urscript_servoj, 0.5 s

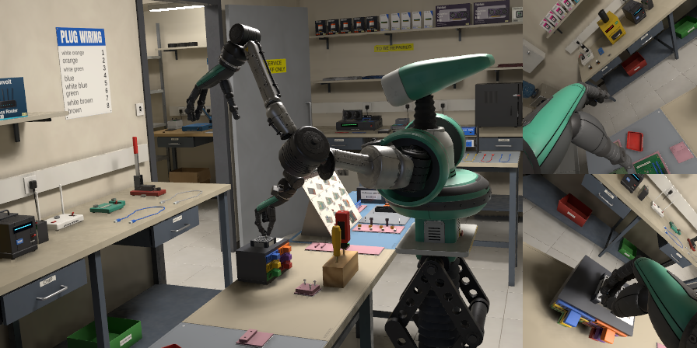R joints 75 44 -86 94 44 -65 66, 571 -166 172, 1 0 -100, 99 -11 1, 0, tips 15 41 124, 24 55 125, 6 58 125, -9 40 63, -21 39 57. L joints 105 48 -45 78 68 -113 19, 482 331 624, 0 0 -100, -100 1 0, 96, tips 15 12 123, 21 -106 124, 4 -106 125, -13 -107 122, -28 -104 102. Torso joints 406. Base. Camera -283 1816 763, 39 -90 -18, -92 -39 -6
servoj([1.3009, 0.7685, -1.5076, 1.6453, 0.7653, -1.1328, 1.1602]) # right
rq_move(255) # right
set_thumb([0.015, 0.041, 0.124]) # right
set_index([0.024, 0.055, 0.125]) # right
set_middle([0.006, 0.058, 0.125]) # right
set_ring([-0.009, 0.040, 0.063]) # right
set_little([-0.021, 0.039, 0.057]) # right
servoj([1.8360, 0.8356, -0.7820, 1.3589, 1.1953, -1.9734, 0.3392]) # left
rq_move(0) # left
set_thumb([0.015, 0.012, 0.123]) # left
set_index([0.021, -0.106, 0.124]) # left
set_middle([0.004, -0.106, 0.125]) # left
set_ring([-0.013, -0.107, 0.122]) # left
set_little([-0.028, -0.104, 0.102]) # left
set_torso([0.406])
set_base([0.000, 0.000, 0.0000])

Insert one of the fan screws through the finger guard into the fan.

servoj([1.3003, 0.7628, -1.5084, 1.6324, 0.7706, -1.1334, 1.1506]) # right
set_thumb([0.015, 0.044, 0.123]) # right
set_index([0.023, 0.053, 0.125]) # right
set_middle([0.006, 0.055, 0.125]) # right
set_ring([-0.010, 0.040, 0.063]) # right
set_little([-0.021, 0.039, 0.058]) # right
set_base([0.000, 0.000, -0.0002])
